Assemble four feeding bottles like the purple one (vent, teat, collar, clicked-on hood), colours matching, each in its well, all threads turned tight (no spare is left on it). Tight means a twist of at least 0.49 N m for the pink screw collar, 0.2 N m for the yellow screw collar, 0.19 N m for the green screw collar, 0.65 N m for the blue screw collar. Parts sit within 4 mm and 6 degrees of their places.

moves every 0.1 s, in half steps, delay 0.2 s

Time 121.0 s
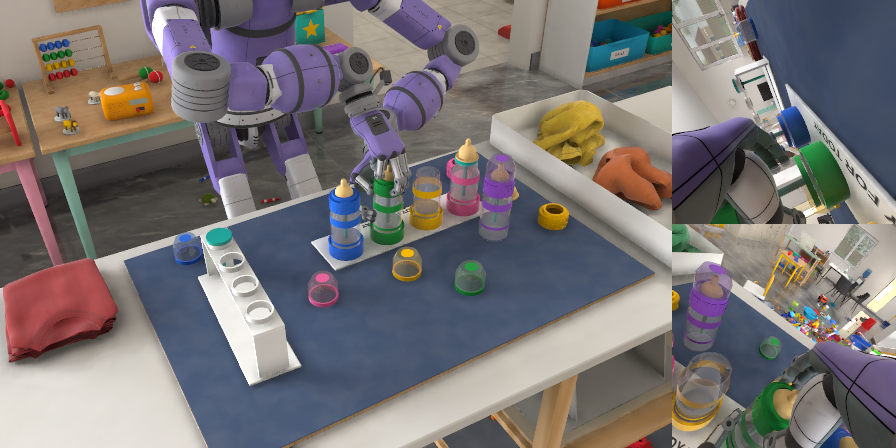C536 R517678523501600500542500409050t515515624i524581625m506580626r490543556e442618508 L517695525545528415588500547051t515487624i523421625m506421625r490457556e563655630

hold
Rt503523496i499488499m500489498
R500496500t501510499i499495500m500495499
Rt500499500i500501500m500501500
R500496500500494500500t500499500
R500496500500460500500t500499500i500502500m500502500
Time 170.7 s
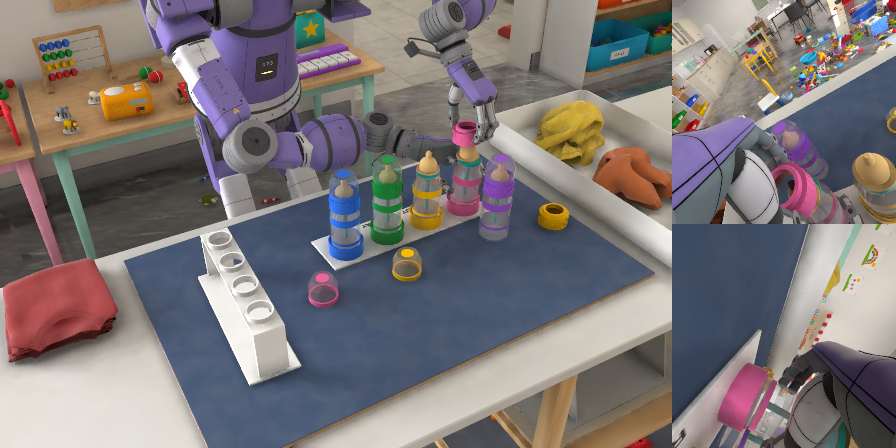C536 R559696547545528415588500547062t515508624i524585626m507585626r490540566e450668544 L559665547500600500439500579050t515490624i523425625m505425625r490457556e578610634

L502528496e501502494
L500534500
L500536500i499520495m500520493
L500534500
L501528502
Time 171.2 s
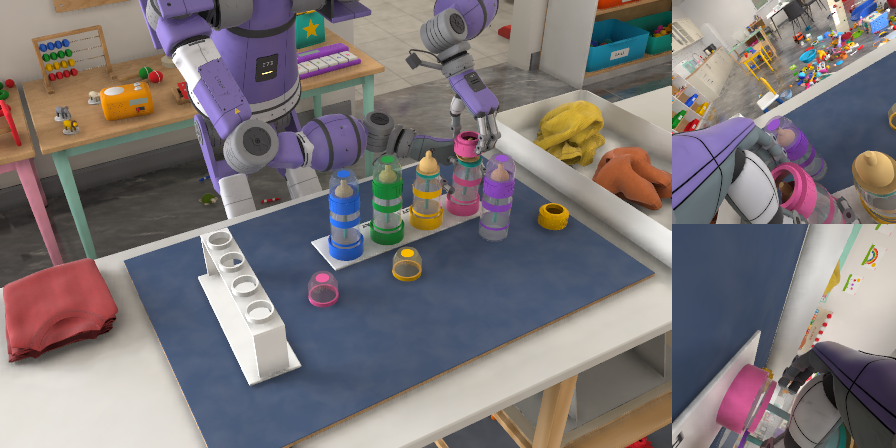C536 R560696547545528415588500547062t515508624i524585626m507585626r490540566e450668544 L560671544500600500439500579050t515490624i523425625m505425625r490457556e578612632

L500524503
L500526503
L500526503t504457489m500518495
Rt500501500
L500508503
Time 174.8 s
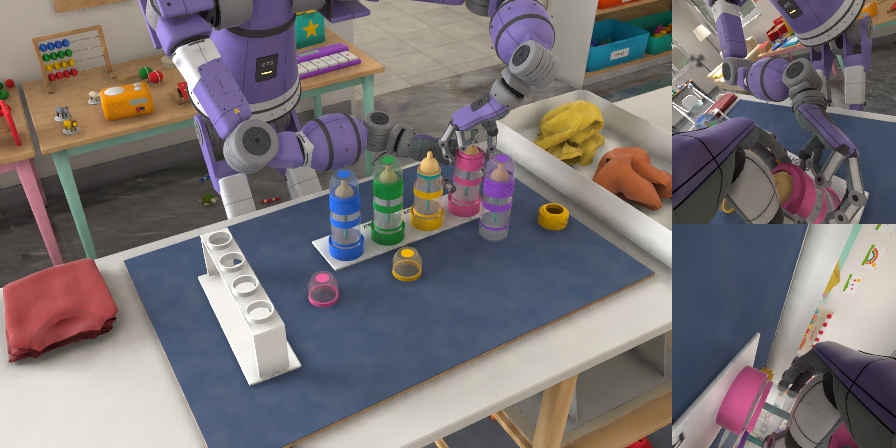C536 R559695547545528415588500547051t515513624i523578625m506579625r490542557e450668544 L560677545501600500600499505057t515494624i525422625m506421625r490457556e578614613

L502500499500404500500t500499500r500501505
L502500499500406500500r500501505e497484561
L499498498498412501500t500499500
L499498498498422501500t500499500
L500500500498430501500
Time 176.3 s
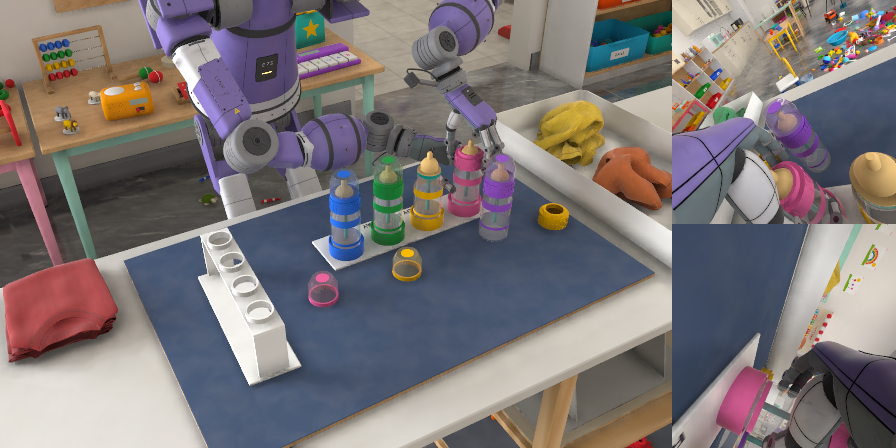C536 R559696547545528415588500547051t515513624i523578625m506579625r490542557e450668544 L560677545499600500418499557068t515495624i524412625m506412625r490459566e578615623

hold
hold
L501502502t500498500i500502500m500501500
L502504503t500493500i500508500m500507500
L502506503t500487500i500513500m500512500
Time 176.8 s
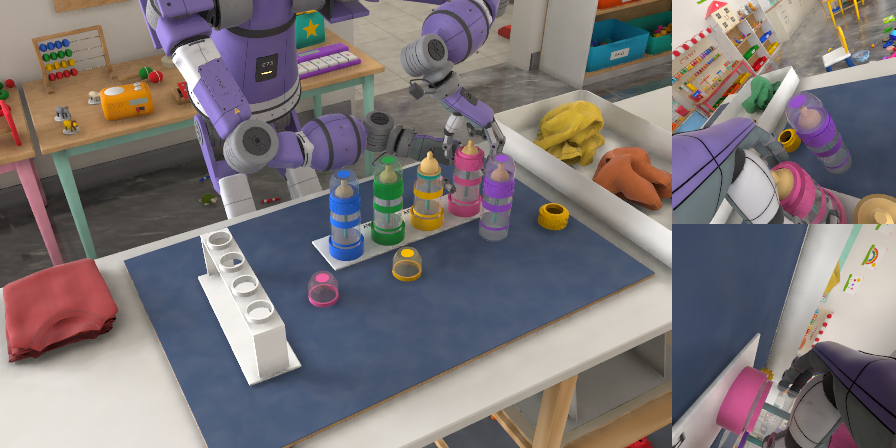C536 R559696547545528415588500547051t515513624i523578625m506579625r490542557e450668544 L560677545500600500404500529068t515495624i524412625m506412625r490459566e577617614

L501506502500506500500t500488500i500513500m500512500
L500504500500540500500t500499500i500501500m500507500
L500502500500578500500t501491499i499503499m500501499r500500499
L501502502500596500500t501480497i499507499m500505498r500500497e503478591
L500502500500600500500t501472495i499512498m500509497
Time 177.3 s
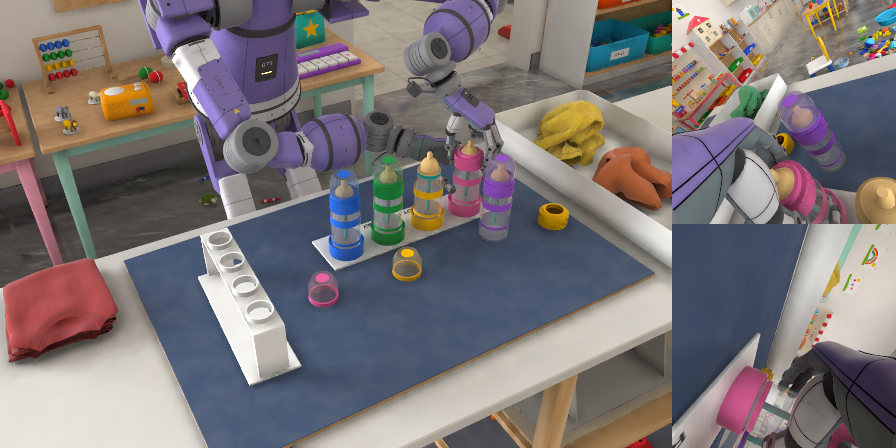C536 R559696547545528415588500547051t515513624i523578625m506579625r490542557e450668544 L561678545500600500412500548053t515490624i524421625m506422626r490459566e578617618

L500500500500598500500r500500497
L500502500500592500500t500473495i499515498m500513497r500500497
L500502500498584501500
L500500500500578503500r500500497
L503500500501572502500
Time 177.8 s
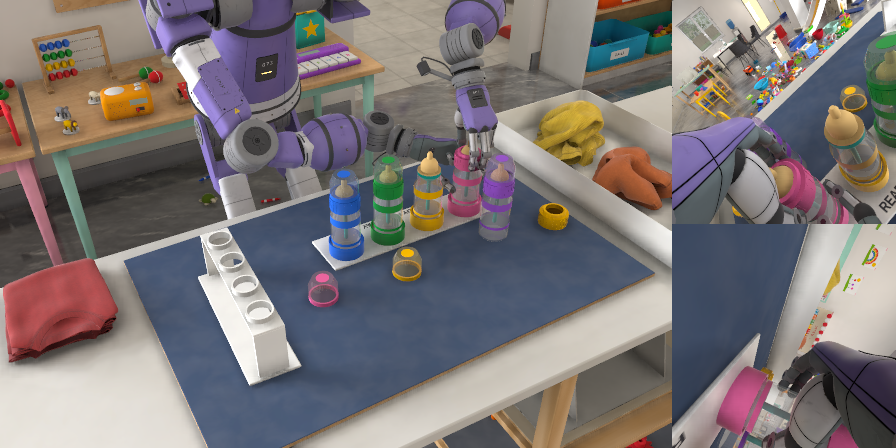C536 R559696547545528415588500547051t515513624i523578625m506579625r490542557e450668544 L560678545501600501483499599050t516486624i524421625m506421625r490459561e578612638

Rt502539489m500479494r500501499 L502500499500572500500t500473495r500499497
L502500499500574500500
L500500500500578500500e505500462
L498500501500586500500r500499499
L500500500500592500500
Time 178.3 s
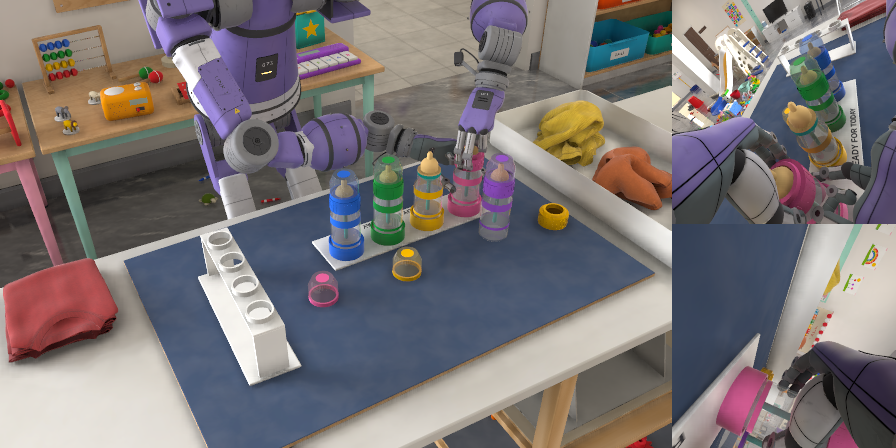C536 R559696547545528415588500547051t515513624i523578625m506579625r490543556e451668544 L561678545501600501550499586050t516486624i524421625m506421625r490458557e578612637

L500500500500596500500e501508418
L500500500500600500500
L500498500500600500500
L498500501500598500500
L500500500500600497500e481498413
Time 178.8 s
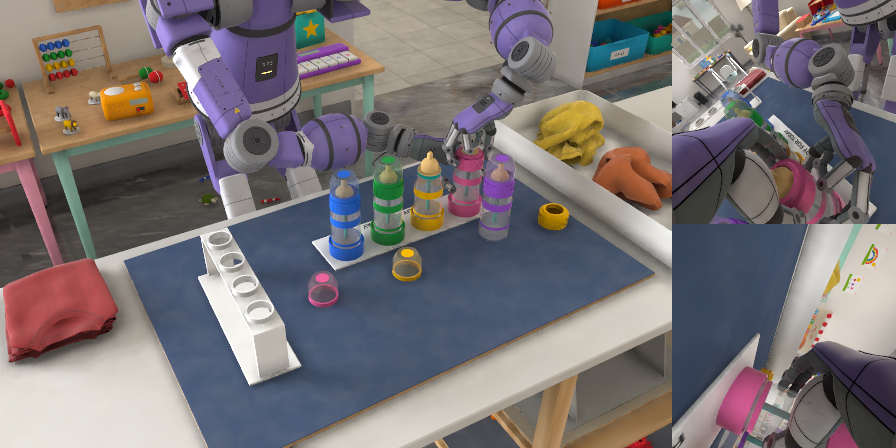C536 R559696547545528415588500547051t515513624i523578625m506579625r490543556e450668545 L560678545500600499599500515050t515486624i524421625m506421625r490458556e578614618

L500500500500600497500
L500498500500600497500
L501500502500598497500e479492446
L503498500500600497500
L502498499500582497500
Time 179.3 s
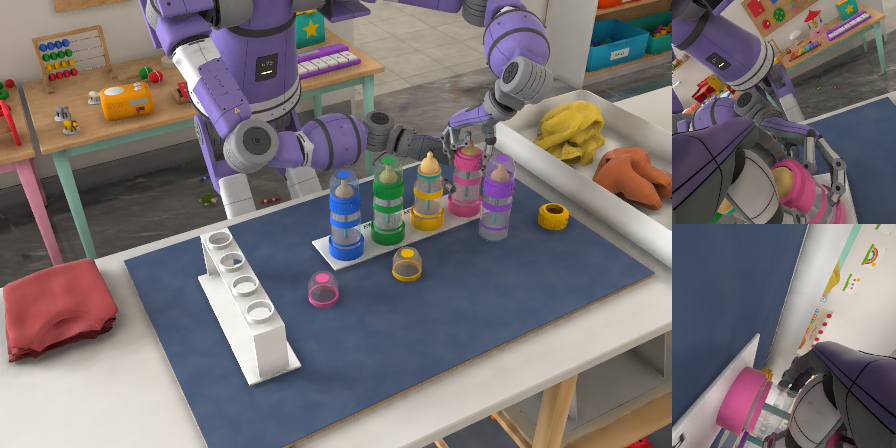C536 R559695547545528415588500547051t514513624i523578625m506579625r490543556e450668545 L560678545499600499571500430050t515487624i524421625m506422625r490458556e573615597

L500498500500546500500
Lt499473494m501512497r500499499
hold
hold
hold
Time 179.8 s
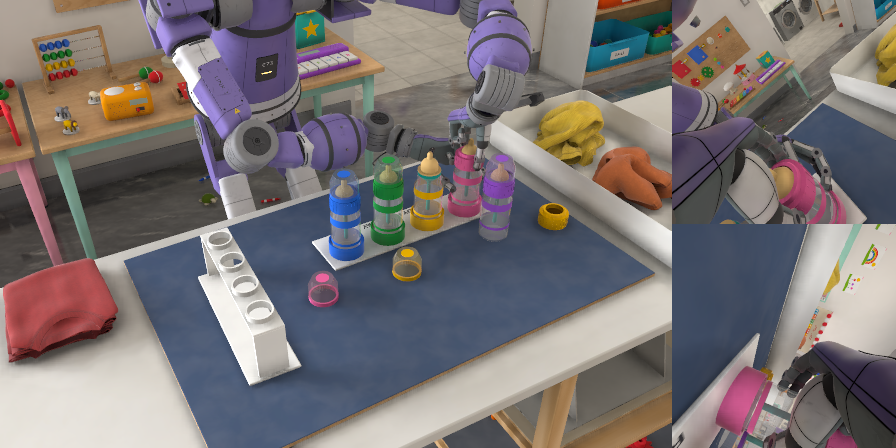C536 R559695547545528415588500547051t514513624i523578625m506579625r490543556e450668544 L560678546499600500531500405050t515487624i524422625m506422625r490457556e570614590

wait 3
Rt504539489 L500496500t501483498i499509499m500508499
L500494500t500497500i500501500m500501500
Lt500501500i500499500m500499500
L500494500499494498500t500501500i500499500m500499500
L500496500499460498500t500501500i500498500m500498500e506494513
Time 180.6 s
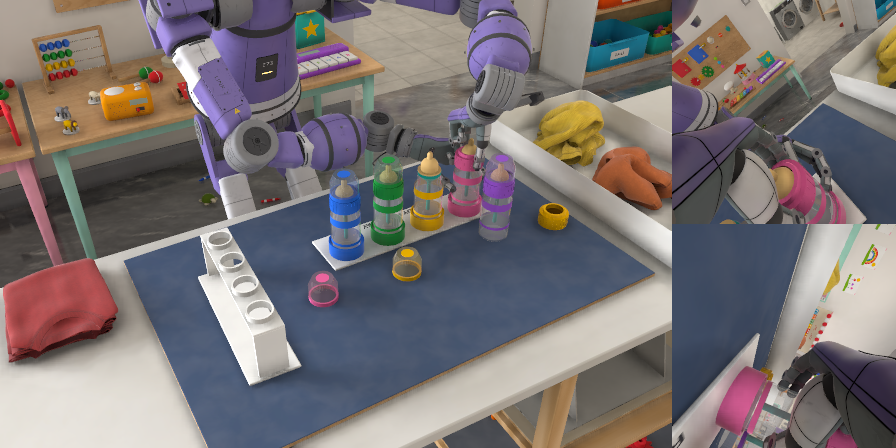C536 R559695547545528415588500547051t514513624i523578625m506579625r490543556e450668544 L560678546499600500531500405051t514488624i525421625m506421625r490457555e570614590

L500498500500422500500t500502500i500497500m500498500
L500500500501404502500t500506500i499493500m500493500r500501503
L500502500501400502500t501506500i499493500m500493500r500503506e521506554
L500502500500400500500t501504500r500503506
L500500500500400500500t501501500r500502506
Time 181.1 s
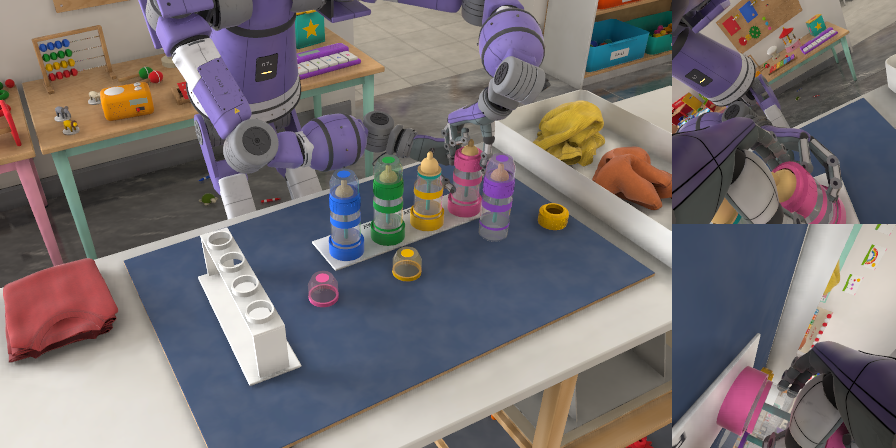C536 R559696547545528415588500547051t514513624i523578625m506579625r490543556e450668544 L560677545500600499572500431060t514491625i525416625m506417625r490457556e573614596

L500500500498402501500r500500505e520496584
Rt505540489i499481497m499479493 L500502500498402501500
L500500500498402501500r500500502
L502500499500402500500
L501502502500398500500e499486586
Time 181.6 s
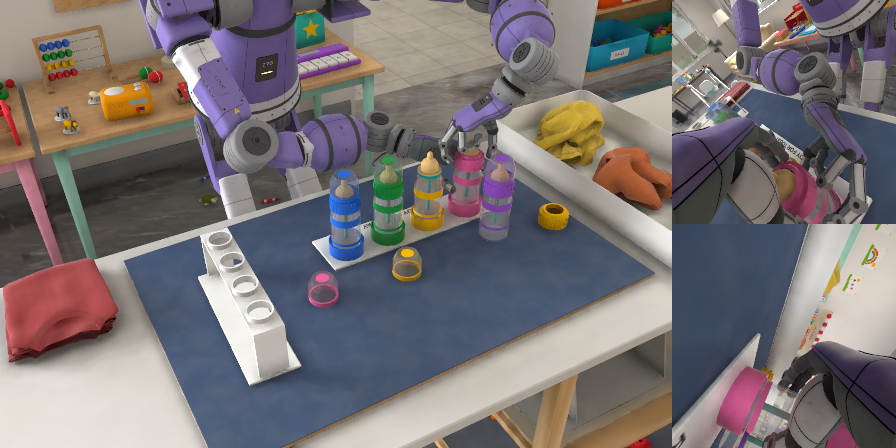C536 R559696547545528415588500547051t514513624i523578625m506579625r490543556e450668544 L560677545501600500598499518068t515495625i524412625m506412625r490460565e578614616

L501502502497400500500
L500500500497412500500
L497500500498424501500
L499500498500426500500
L500500500500426500500
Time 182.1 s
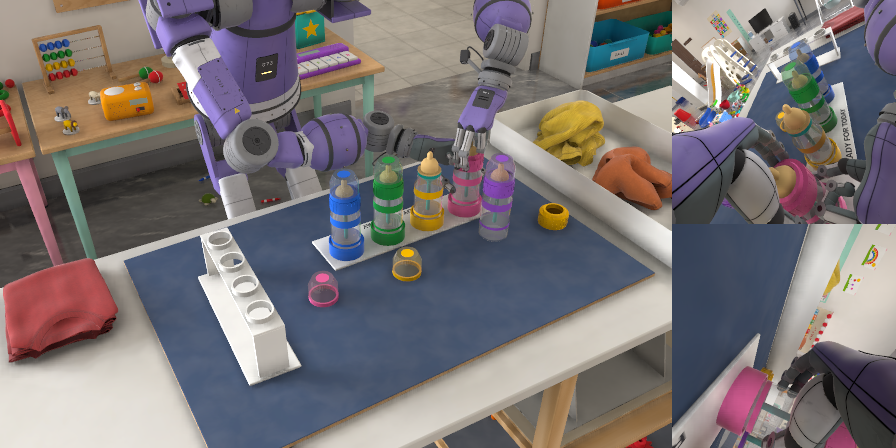C536 R559696547545528415588500547051t515513624i523578625m506579625r490543556e450668544 L561677545501600501547499588068t515495625i524412625m506412625r490460566e578611636

L500500500500426500500
L500500500500420500500
L502500499500412500500
L502498496497406500500
L502500499499404498500e506510425
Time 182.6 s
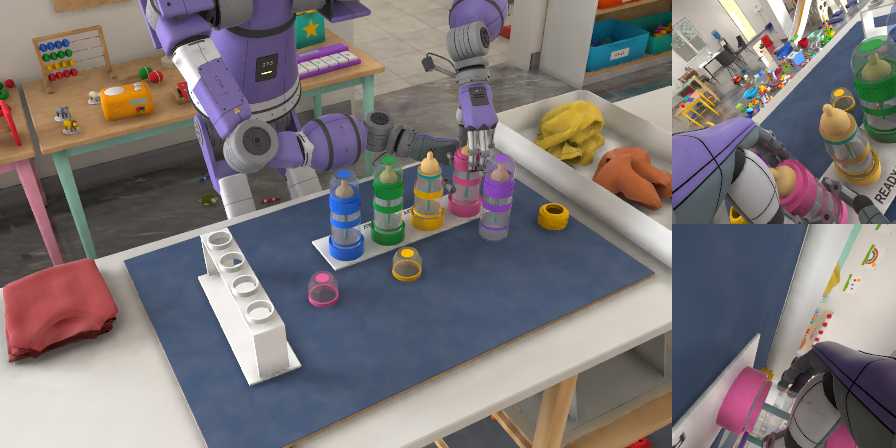C536 R559696547545528415588500547051t515513624i523578625m506579625r490543556e450668544 L560677546500600502477498597068t515495625i524412625m506412625r490460566e578612639

L502502499500400500500
L502500499502400499500
L500500500502398499500e489516398
L500502500502400499500
L500500500502424499500e485506430
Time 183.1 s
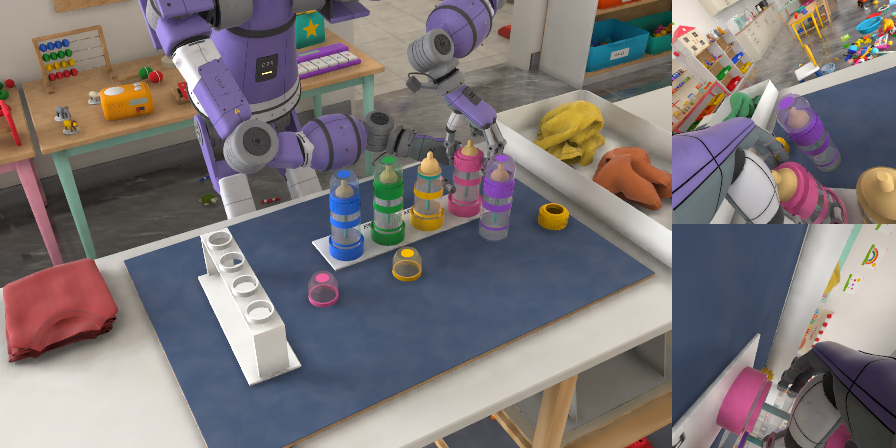C536 R559696547545528415588500547051t515513624i523578625m506579625r490543556e450668544 L561677545499600500409499541068t515495625i524412625m506412625r490460566e578616619

L498502501503464500500
hold
hold
L500500500502500499500
Rt503540489i498481496
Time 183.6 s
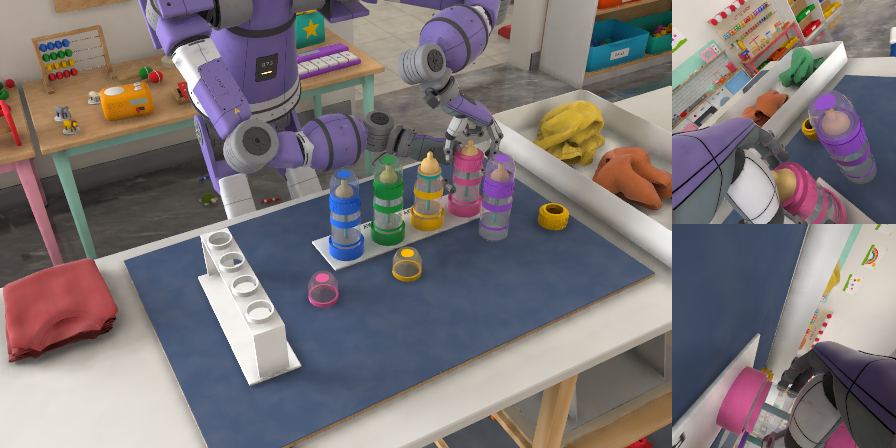C536 R559696547545528415588500547051t515513624i523578625m506579625r490543556e450668544 L561677545500600500401500489068t515495625i524412625m506412625r490460566e575618605

hold
hold
hold
L502502499
hold
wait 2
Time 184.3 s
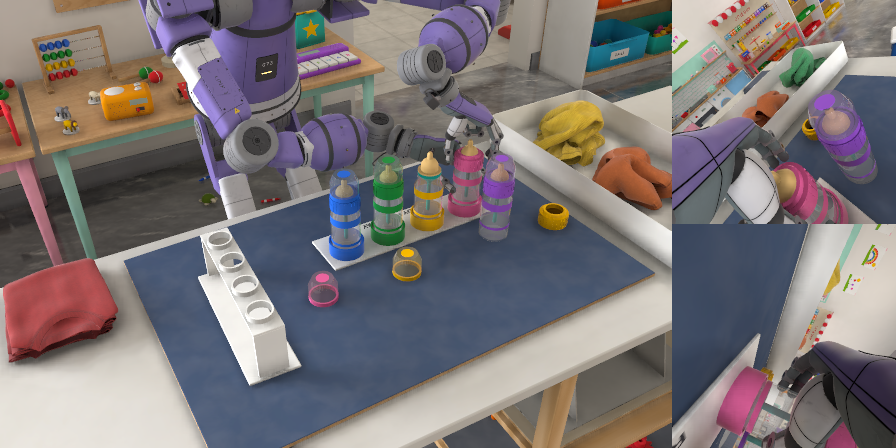C536 R559696547545528415588500547051t515513624i523578625m506579625r490543556e450668544 L561677545500600500401500489068t515495625i524412625m506412625r490460566e575618605

L498502501t500495500i500506500m500506500
L498504501t500489500i500511500m500511500
L500506500t500489500i500512500m500512500
L499506498500506500500t500495500i500511500m500511500
L500504500500544500500t501491499i499502500m500502499r500500499
L500504500501584502500t502475496i499508499m500507497r500500497
L500504500501604502500t503461491i498514497m499513495e517478593
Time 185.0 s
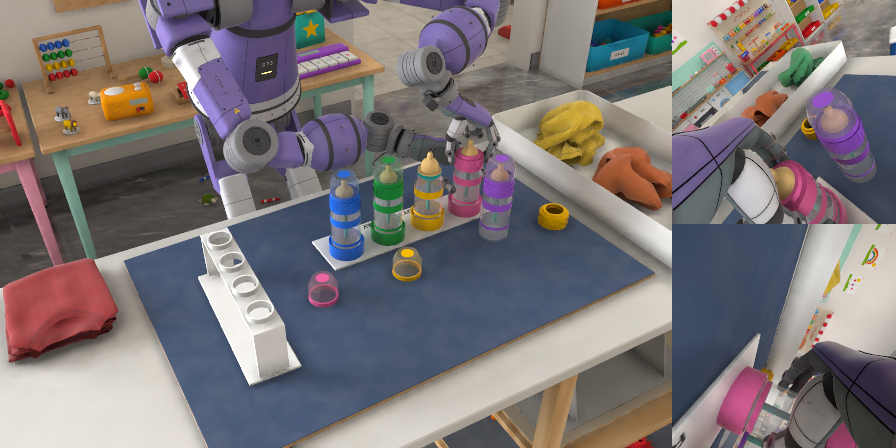C536 R559696547545528415588500547051t515513624i523578625m506578625r490543556e450668544 L561678545500600500400500491053t515490625i524422626m506422626r490460566e575618605

Rt502540489m500479494 L499504498500608500500i499517496m499515495r500500497
L497504500498610501500t502460489i499521496m500519495r500500497
L498502501498606501500i499521496
L500502500498600501500r500500497
L498504501500590500500e496480542
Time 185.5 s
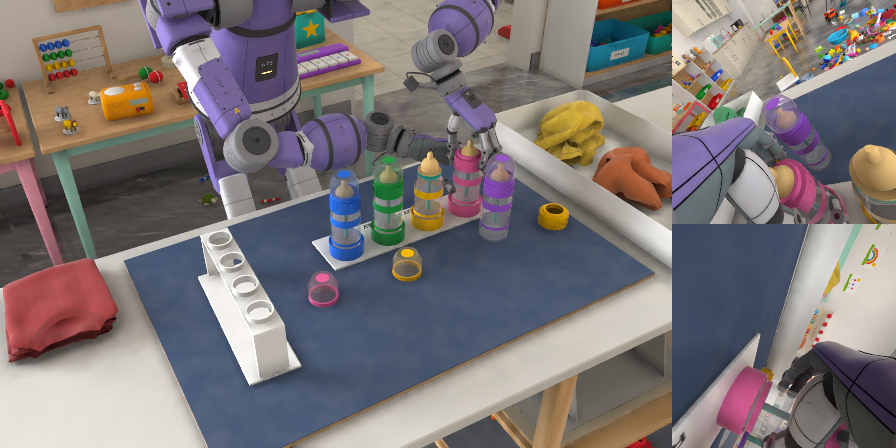C536 R559696547545528415588500547051t515513624i523578625m506578625r490543556e450668544 L560678545500600501430499572050t516487624i524421625m506422625r490460562e578614628

L498502501500584500500r500499497
L500502500500576503500
L500502500500572503500
L500502500500572500500r500499498
L500502500500574500500
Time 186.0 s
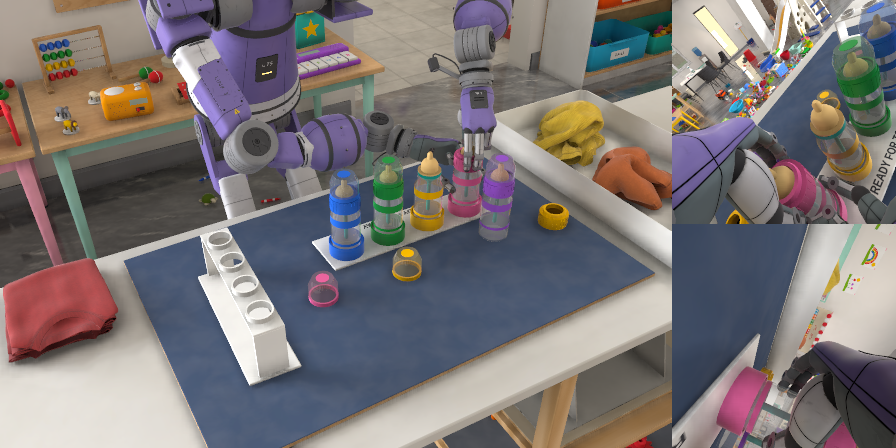C536 R559696547545528415588500547051t515513624i523578625m506578625r490543556e450668544 L560679545501600501507499600050t515486624i524422625m506422625r490459558e578610639

L498502501500574500500e505498465
L498502501500584500500r500499500
L498502501500596500500
L498502501500604500500e501508414
L498500501500606500500
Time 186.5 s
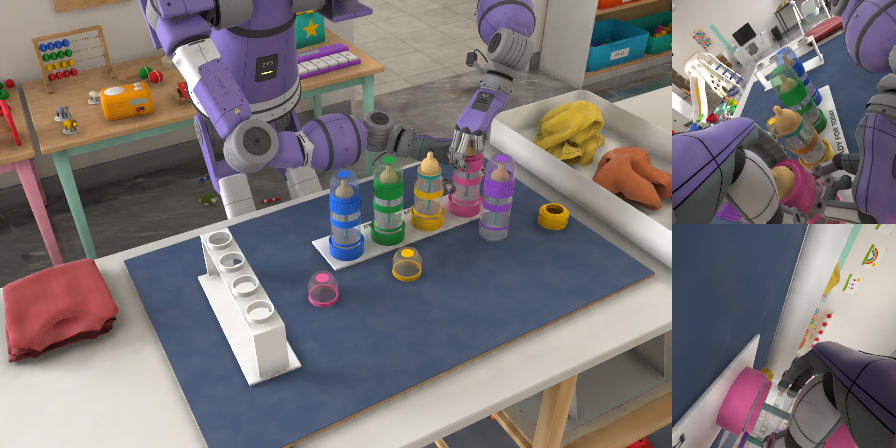C536 R559696547545528415588500547051t515513624i523578625m506579625r490543556e450668544 L560679545501600500570499571050t515486624i524421625m507422625r490458556e579610631

L500500500500592500500
L499500498502566499500
L498500501502550499500e491496453
L498500501502546499500
L500500500500544500500
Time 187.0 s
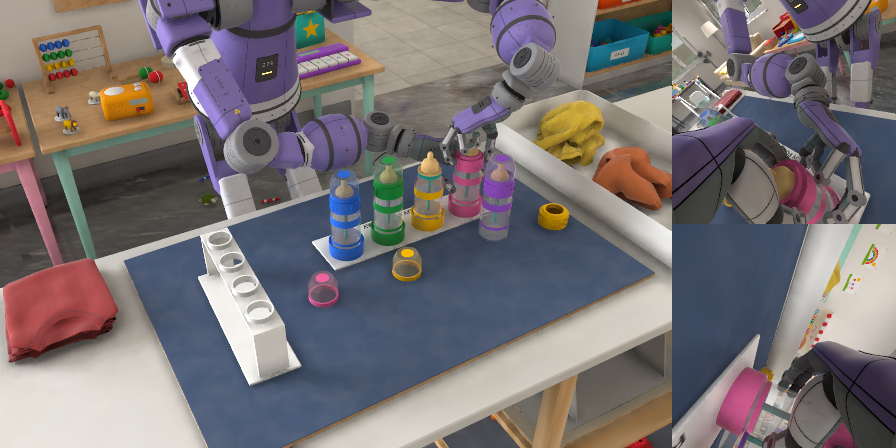C536 R560696547545528415588500547051t514513624i523578625m506579625r490543556e451668544 L560679545500600499600500495050t515487624i524422625m506422625r490457556e577613610

L500500500500544500500
L500500500500544500500
L500500500502544499500
L501500502502544499500e489494466
L501500502500546500500t499460489
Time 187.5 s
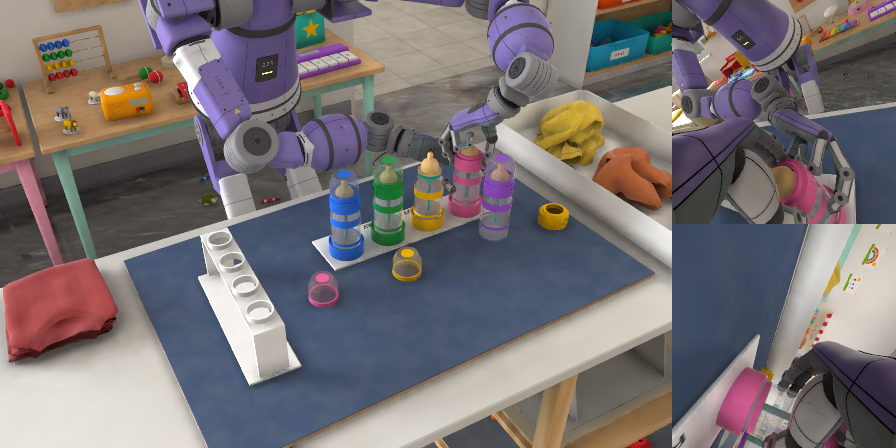C536 R559696547545528415589500546051t514513624i523578625m506579625r490543556e451668544 L560679545500600499589500454050t517487625i524422625m506423625r490457556e574613600

L501500502500546500500
L501500502502544499500t495460488
Rt504539489m500477492 L501500502502538499500t492460488m500516495
L500500500500528500500
L500500500500520500500t489460488
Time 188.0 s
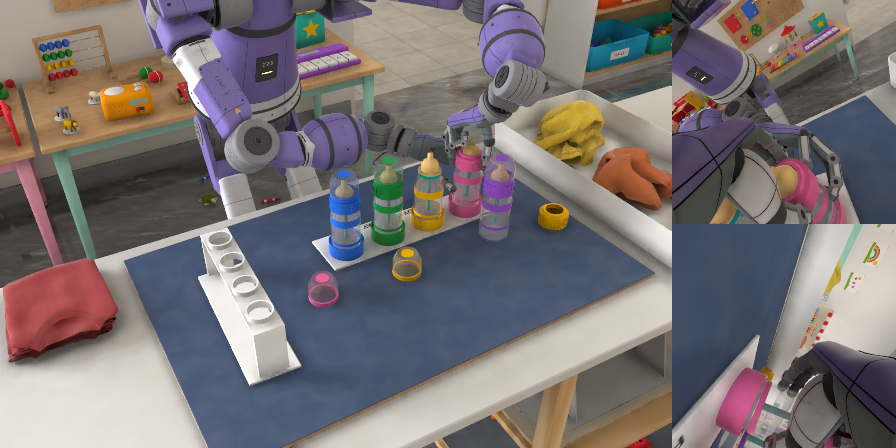C536 R560696547544528414589500546051t513513624i523578626m506580626r490543556e451668545 L560679545500600499563500423049t523487625i523421625m505424625r490457556e572612593

L501500502502518499500
R500500500500500500500 L500500500500496500500t487460488
hold
Lt487460487m502516495
hold
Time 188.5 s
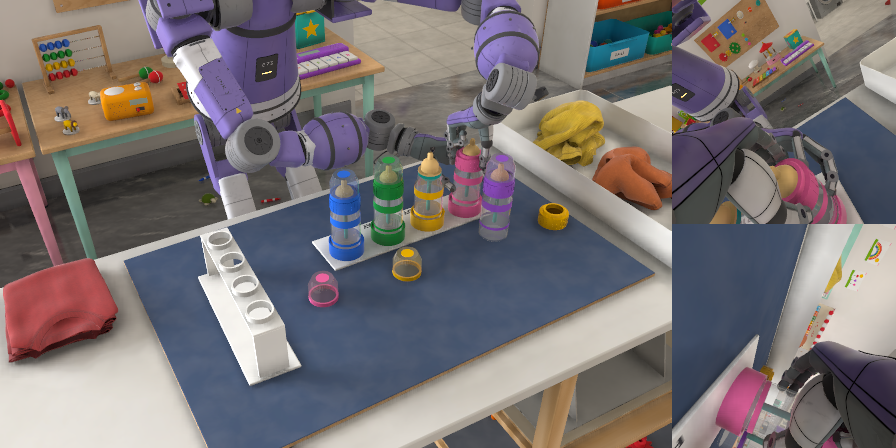C536 R559695547542528413590501544050t515514624i523579626m507580626r490543556e451668546 L560679545500600499555500416049t522486625i522421625m504424625r490457556e571612592

Lt488461487
Rt501524496i499488498m499485496 Lt495476495i500513498m501510497
Rt500504500i500498500m500497500 Lt499496500i500502500m500502500
R500500503t500499500i500501500m500501500 L500498500t500501500i500499500m500499500
Rt500499500i500502500m500501500 Lt499501500i500498500m500498500
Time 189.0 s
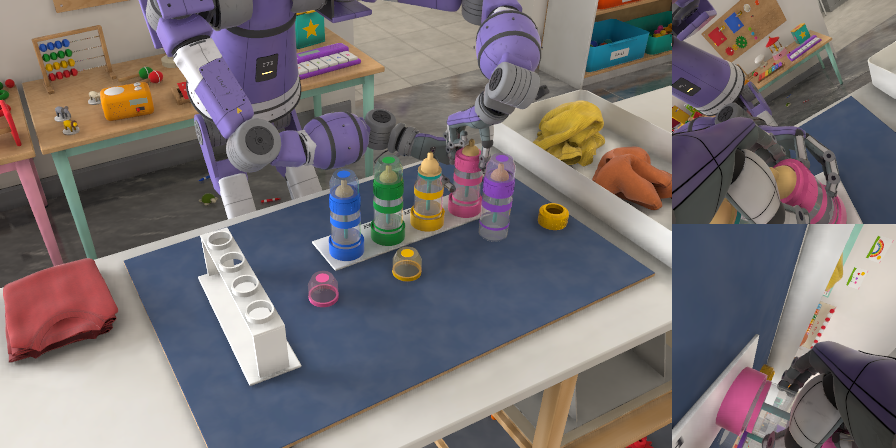C536 R559695547541528413590501543051t515513624i523579626m507580626r490543556e452668546 L560679545499600499557500418050t520487624i523421625m505423625r490457556e571612592

Rt500499500i500502500m500502500 L500500500t499500500i500498500m500498500
Rt500498500i500503500m500503500 Lt499501500i500497500m500498500
R496498505t500493500i500507500m500506499r500499503 L500490500500494500500t498506500i500493500m500493500r500501503
R492494516t500488500i500511500m500511499r500497506e489514512 L500470500500476500500t496511499i501488500m501488500r500501505
R484494533t500491500i500508500m499507499r500497507e482524527 L500446500500460500500t496512500i501486500m501486500r500501505
